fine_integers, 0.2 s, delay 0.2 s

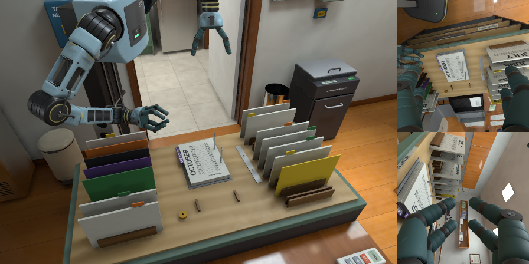R 254 -219 142, 99 -8 8, -7 17 98, 17, tips 19 -17 131, 19 16 131, -19 16 131, -19 -17 131. L 418 -71 372, 5 -23 -97, 97 23 0, 112, tips 19 66 131, 19 -66 131, -19 -66 131, -19 66 131. Base. Camera 534 -999 768, -14 75 -65, 99 17 -2
25355,-21894,14245,10708,11653,10547,1670,1851,-1678,13133,1857,1612,13125,-1857,1569,13107,-1857,-1654,13127,41832,-7130,37192,18334,23141,-2170,11170,1858,6610,13104,1857,-6607,13105,-1857,-6607,13105,-1857,6614,13102,0,0,0

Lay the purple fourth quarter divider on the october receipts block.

22035,-19903,20491,8032,13694,12870,1711,1851,-1704,13140,1857,1666,13140,-1857,1630,13122,-1857,-1703,13143,41810,-7133,37209,18331,23137,-2172,11170,1858,6610,13104,1857,-6607,13105,-1857,-6607,13105,-1857,6614,13101,12,5,-3
